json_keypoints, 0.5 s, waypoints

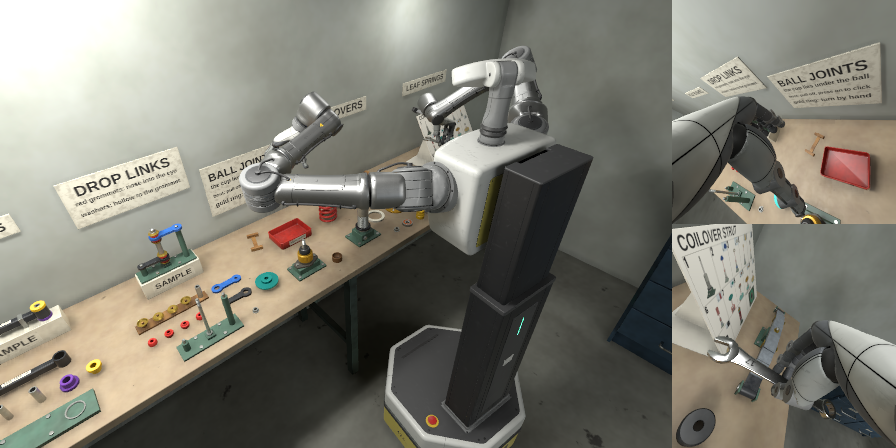R 588 -422 230, -4 -5 -100, 0 -100 5, 12, tips 16 34 134, 26 62 135, 8 62 135, -11 46 60. L 588 340 370, 0 1 -100, -67 -74 0, 104, tips 9 10 133, 25 -112 135, 6 -113 135, -11 -113 131. Base. Camera -517 829 987, 69 -41 -60, -54 -84 -5
{"right": {"points": [592.7, -415.6, 350.0, 587.6, -406.0, 229.5, 587.6, -437.8, 231.1], "thumb": [15.9, 34.3, 134.1], "index": [26.1, 62.4, 135.4], "middle": [8.3, 62.3, 134.8], "ring": [-10.8, 46.2, 60.3]}, "left": {"points": [588.6, 339.2, 489.7, 546.7, 294.1, 369.5, 629.6, 385.9, 369.9], "thumb": [8.8, 9.9, 133.1], "index": [24.9, -112.4, 134.9], "middle": [6.5, -112.6, 135.3], "ring": [-11.3, -113.2, 131.3]}, "base": [0.0, 0.0, 0.000]}

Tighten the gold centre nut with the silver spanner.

{"right": {"points": [592.9, -414.4, 350.7, 587.7, -410.8, 230.4, 587.7, -431.2, 231.5], "thumb": [19.9, 62.2, 123.2], "index": [23.3, 50.4, 130.1], "middle": [6.0, 47.2, 127.6], "ring": [-10.8, 45.4, 60.9]}, "left": {"points": [588.3, 340.2, 489.3, 546.7, 295.1, 369.1, 629.9, 386.7, 369.6]}, "base": [-15.1, -92.4, -0.089]}
